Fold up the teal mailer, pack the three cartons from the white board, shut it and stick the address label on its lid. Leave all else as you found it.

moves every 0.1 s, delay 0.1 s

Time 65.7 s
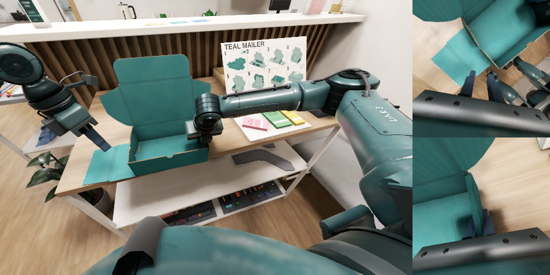C544 R495601349489590543597500525009e575541323 L431576316522598505581485443027e376535253 E482544

R499502498 L496507491500483492500
R499502498 L496508491500483492500e490503477
R499502498499499500500 L496508491501483492500
R499502498499498500500 L496508491501483492500
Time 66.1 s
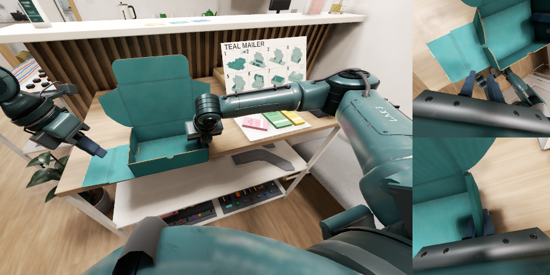C544 R495601349489590543596500526009e575541323 L429579312531594512590475465027e371537243 E482544

R500502498 L496509492501483492500
R500502498 L496508492501483492500
R500502498499499500500 L496508492501483492500
R499502498 L495508492501483492500
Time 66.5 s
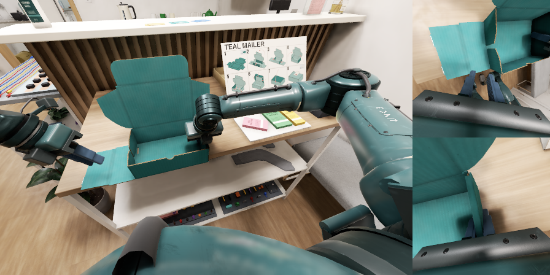C544 R495601348488590543596500528009e575541323 L427582308537590522593465489027e367540232 E482544

R499502498499498500500 L495508492501483492500
L495508491501483492500
R500502498 L496508492501484492500
L497505495501490495500
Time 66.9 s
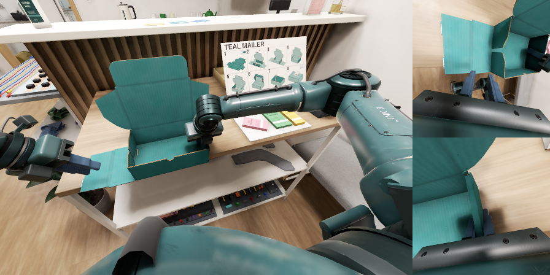C544 R494601348487590542596500530009e576541323 L425586304541585535587453514027e365542219 E482544

hold
hold
hold
hold
hold
